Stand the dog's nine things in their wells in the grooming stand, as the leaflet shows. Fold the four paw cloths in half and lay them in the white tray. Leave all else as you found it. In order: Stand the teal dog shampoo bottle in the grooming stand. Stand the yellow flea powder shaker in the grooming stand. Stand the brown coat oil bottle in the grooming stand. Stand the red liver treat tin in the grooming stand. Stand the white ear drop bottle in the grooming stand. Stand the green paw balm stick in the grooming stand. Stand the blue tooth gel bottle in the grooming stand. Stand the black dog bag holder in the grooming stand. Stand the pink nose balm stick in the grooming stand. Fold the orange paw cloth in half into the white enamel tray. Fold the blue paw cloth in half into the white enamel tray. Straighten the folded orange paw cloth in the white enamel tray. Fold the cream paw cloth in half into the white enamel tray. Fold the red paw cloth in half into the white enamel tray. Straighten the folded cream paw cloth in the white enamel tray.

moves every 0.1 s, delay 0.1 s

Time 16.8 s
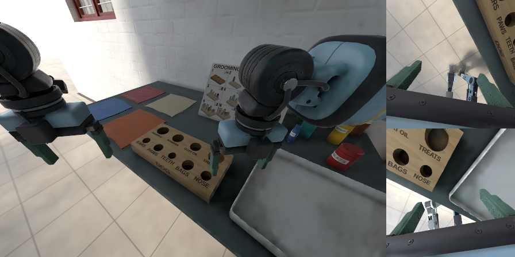C536 R524565298500600500599500515110e599524296 L433558302500600500599500514110e374515249 E491537

B491481550
B492484542
B493487533
B495490524
B497494514
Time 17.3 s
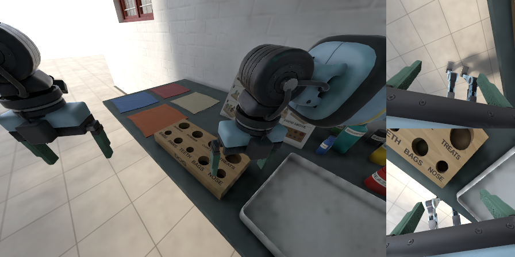C537 R524565298500600500599500515110e599524295 L433558302500600500599500514110e374515251 E491537

hold
hold
hold
hold
hold
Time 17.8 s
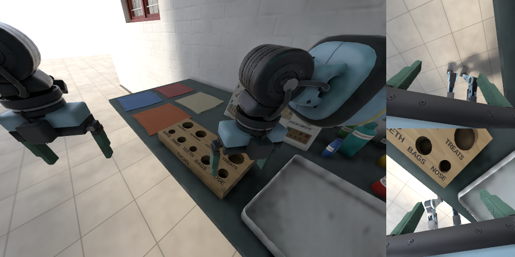C537 R524565298500600500599500515110e600524294 L433558302500600500599500514110e374515252 E491537

E490502
E465506
E434510
E412513
E409514
E430511
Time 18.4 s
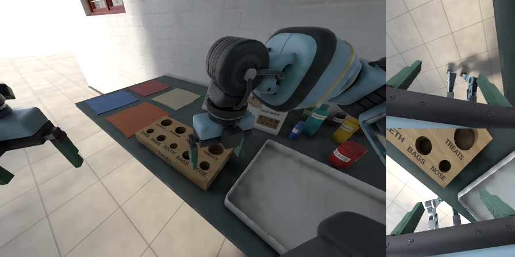C539 R504564303500600500591500542110e578523321 L416557282500600500591500540110e373514218 E475540

hold
hold
hold
hold
hold
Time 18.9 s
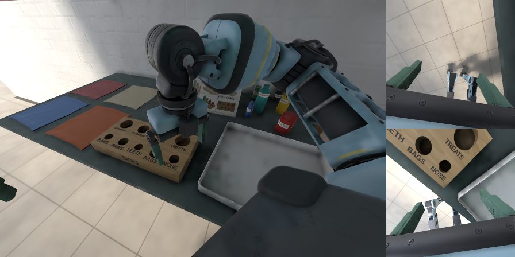C541 R490564304500600500581500558110e560522335 L407557266500600500582500557110e377514195 E465541

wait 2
R507500507502502500473
R515500515504504501500
R524501523506506501500
R530501528507507501500
R533501531508508502500e541504493
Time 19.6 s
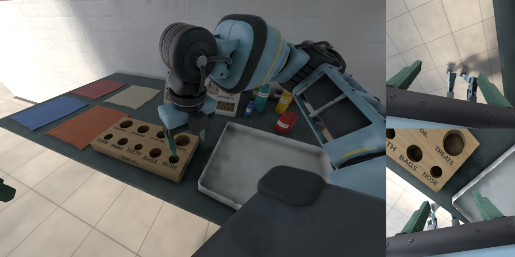C541 R498564311499600507585497552083e572524334 L407557266500600500582500557110e377514195 E465541

R534501532508508502500
R533501531508508501500
R533501531508509501500
R533501532509509501500
R534501532509508501500
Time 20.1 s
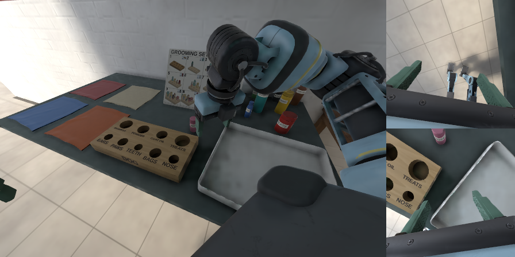C541 R516565329498597522593494537083e593529328 L407557266500600500582500557110e377514195 E465541

R534501531508508501500
R533500531508509501500
R533500532508509501500
R534501531508508501500
R534501531509508501500
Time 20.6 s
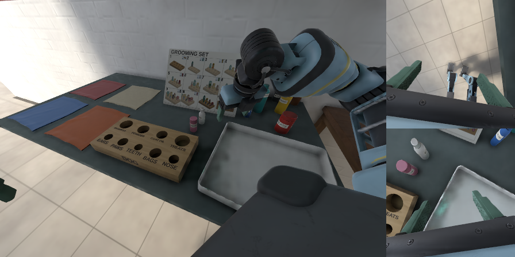C541 R534565346500593537597492521083e610535318 L407557266500600500582500557110e377514195 E465541

R533500531509508502500
R533500531508508502500
R534500531508509501500
R534500531509509501500
R534500531509508501500
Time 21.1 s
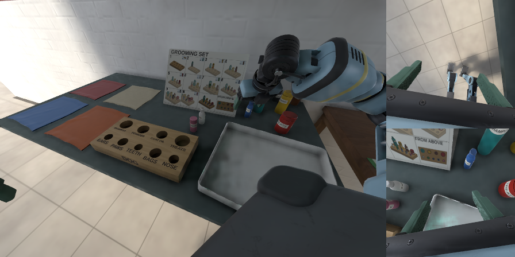C541 R552565363504586551600493504083e621539308 L407557266500600500582500557110e377514195 E465541

R534500530508508501500
R534500530508508501500
R534500531509508501500e509507489 Le500500501
R534500530509509502500
R531499528508508502500
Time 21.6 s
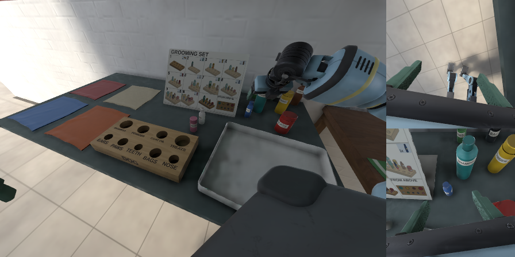C541 R571565380511577563599496487083e626542301 L407557266500600500582500557110e377514195 E465541

R527500524507507501500
R521500519506505501500
R515500513504503500500
R508500507502502500500
R502500502
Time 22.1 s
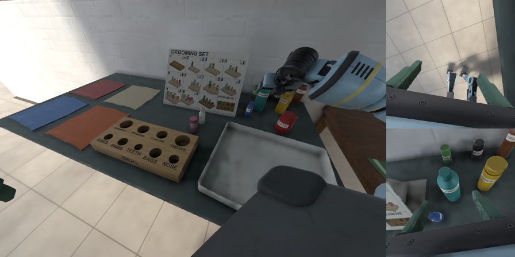C541 R583565391516571569597500477083e627542300 L407557266500600500582500557110e377514195 E465541

hold
hold
R501504503
R502509508
R502514513
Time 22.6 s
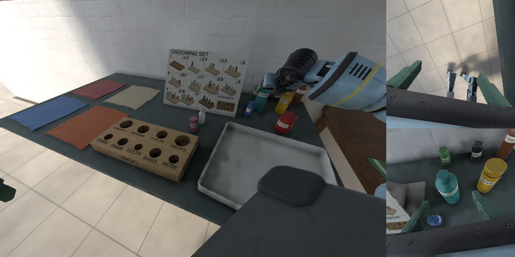C541 R584567393516571569597500477083e627542300 L407557266500600500582500557110e377514195 E465541

R502517516
R503519517
R503519517
R503517516
R502515514
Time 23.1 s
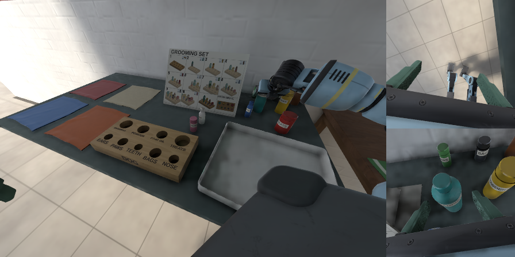C541 R585576402516571569597500477083e624542304 L407557266500600500582500557110e377514195 E465541

R501511511
R501508508
R501504504
hold
hold
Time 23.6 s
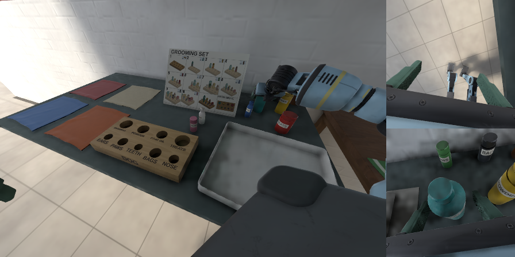C541 R586580406516571569597500477083e623542306 L407557266500600500582500557110e377514195 E465541

R500500500500500500496
hold
R500500500500500500496
hold
R500500500500500500496
hold
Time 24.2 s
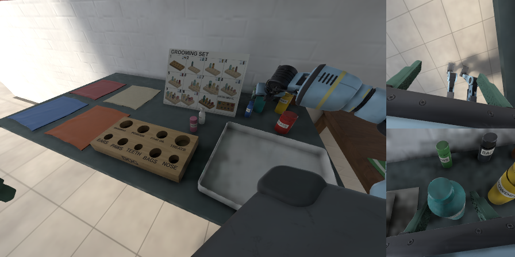C541 R586580406516571569597500477071e623542306 L407557266500600500582500557110e377514195 E465541

R500500500500500500496
hold
R500500500500500500496
hold
R500500500500500500496
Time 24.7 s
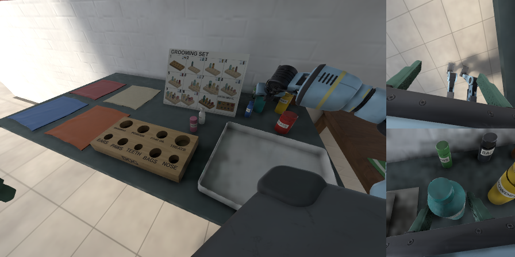C541 R586580406516571569597500477063e623542306 L407557266500600500582500557110e377514195 E465541

hold
R500500500500500500496
hold
R500500500500500500496
hold
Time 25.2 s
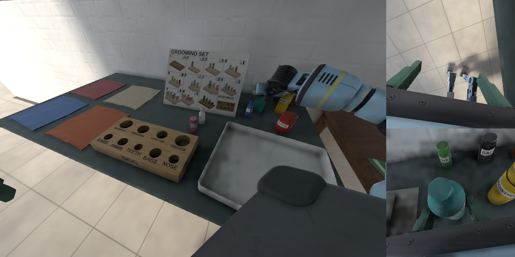C541 R586580406516571569597500477052e623542306 L407557266500600500582500557110e377514195 E465541

R500500500500500499496
hold
R500501500500500500496
hold
hold
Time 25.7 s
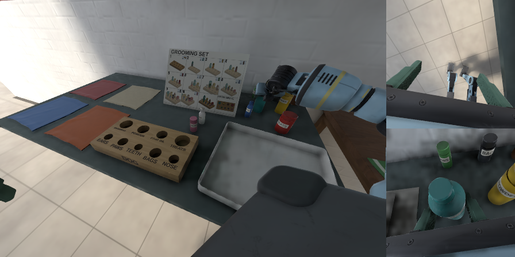C541 R586580406516570569597500477051e623542306 L407557266500600500582500557110e377514195 E465541

hold
R499491499499500500506
R498481498
R497468495
R497461489
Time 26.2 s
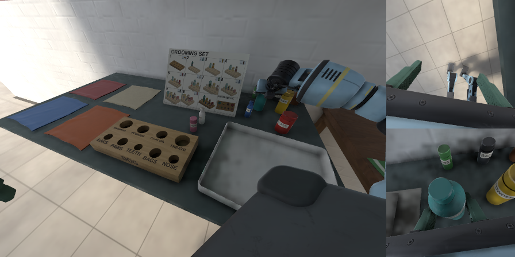C541 R585573405516571568597500477051e623541306 L407557266500600500582500557110e377514195 E465541

R497461480
R496466473
R496473467
R495478464e509505488 Le500500500
R493485461
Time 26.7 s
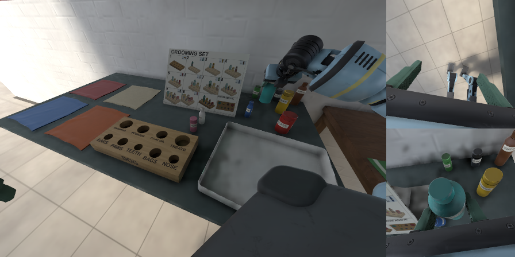C541 R583556389516571569597500477051e627541300 L407557266500600500582500557110e377514195 E465541

R489491461500499500500
R481496463500497500500
R474498466500495500500
R468499470500494500500
R464499473500493500500
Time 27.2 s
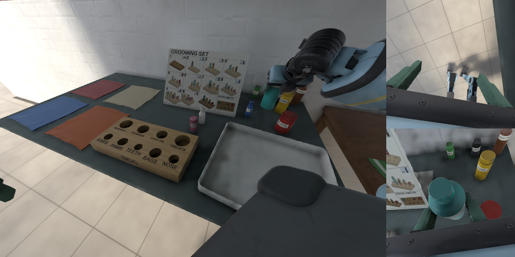C541 R572553370512571570599500483051e629542297 L407557266500600500582500557110e377513195 E465541

R462499476500492500500
R461500479500492501500
R459500481500492501500
R458499482500492500500
R458499484500492500500
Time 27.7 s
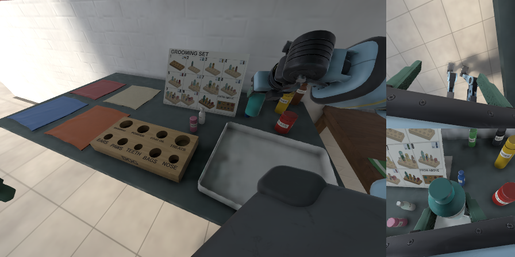C541 R550553358502570571600500498051e622539307 L407557266500600500582500557110e377513195 E465541

R457499486500491500500e477489523
R457499489500492500500e473486524
R456499491500492500500
R456500494500493500500
R456500496500494501500
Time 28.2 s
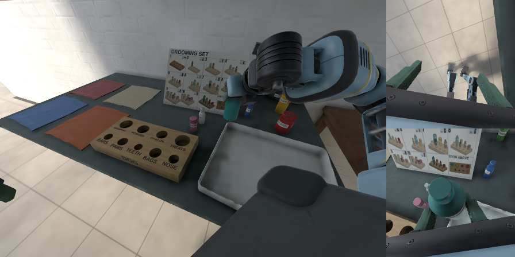C541 R527553352491571570599499513051e607532320 L407557266500600500582500557110e377514195 E465541

R456501497500494500500
R456501497500494500500
R456502498500494500500
R456503499500494500500e464492514
R456503500500494501500e464492511
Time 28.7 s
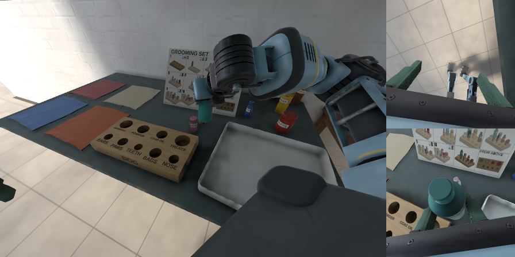C541 R502555351484571568597499524051e586528331 L407557266500600500582500557110e377514195 E465541

R456503500501495501500
R457504501501495500500
R457504502500495500500
R457505502500496500500
R457505502500496500500
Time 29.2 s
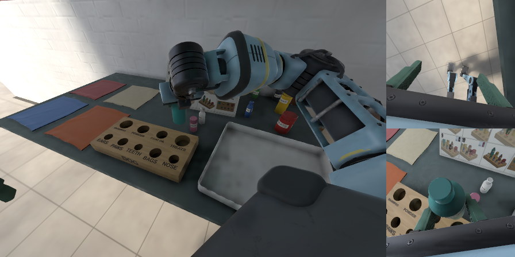C541 R478557352477571567595500532051e565527335 L407557266500600500582500557110e377514195 E465541

R458505503500496500500
R458505504501496501500
R458506505501496501500
R458506505500497500500
R461505505500497500500
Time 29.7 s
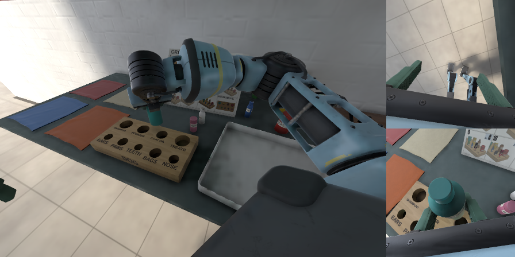C541 R455561355473571565592500539051e545529335 L407557266500600500582500557110e377514195 E465541

R466504505
R475503505
R482502504500498500500
R491501502
hold
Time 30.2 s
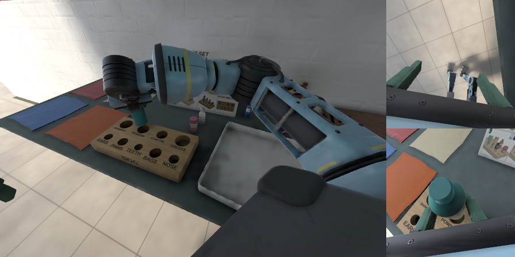C541 R442563357471571564591500542051e534530333 L407557266500600500582500557110e377514195 E465541

hold
hold
hold
R495499501
R489499502501501501500
R483500503
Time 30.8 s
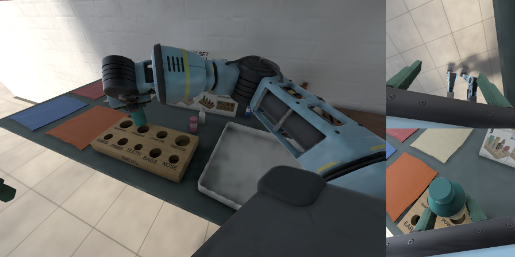C541 R440563357471571564591500541051e532530332 L407557266500600500582500557110e377514195 E465541

R479501504501500500500
R477502504
R477503504
R479504504
R482505503
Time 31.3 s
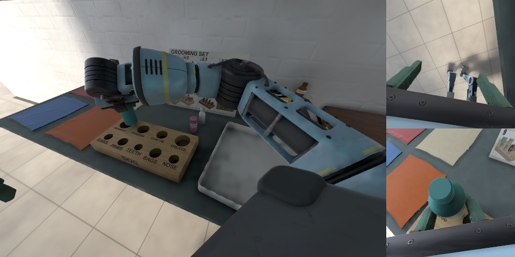C541 R429565360471570565591500541051e521531328 L407557266500600500582500557110e377514195 E465541

R487505502
R491504502
R496502501
hold
hold
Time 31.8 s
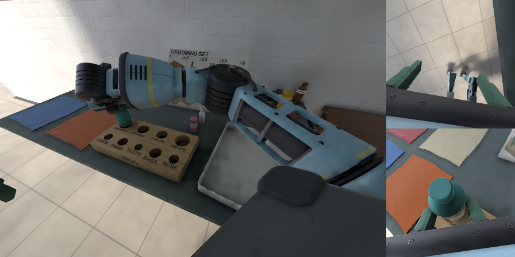C541 R423567361471570565591500541051e517533326 L407557266500600500582500557110e377514195 E465541

hold
R500501500
R500503500
R500504500
R500504499
R500504499
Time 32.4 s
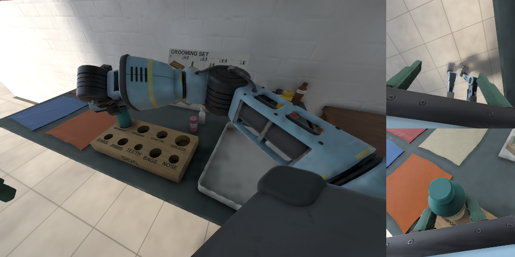C541 R423569361471570565591500541051e517533326 L407557266500600500582500557110e377514195 E465541

R500504500
R500504500
R501506500500500500500
hold
hold
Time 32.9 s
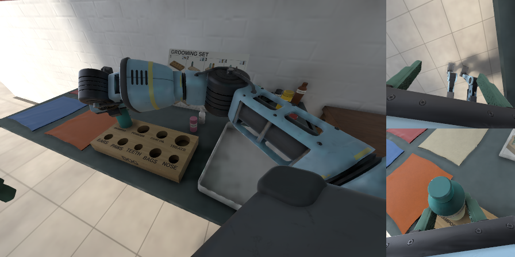C541 R423569361470569566591500541051e517534326 L407557266500600500582500557110e377514195 E465541

R500506499
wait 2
R500503500
R501501500
R501498499
R500496499
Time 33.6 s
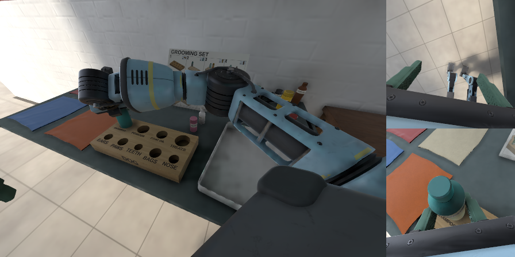C541 R423569361471570565591500541051e517534326 L407557266500600500582500557110e377514195 E465541

R500495500
R500497500
hold
hold
R499499502501500501500
R497499503502500501500
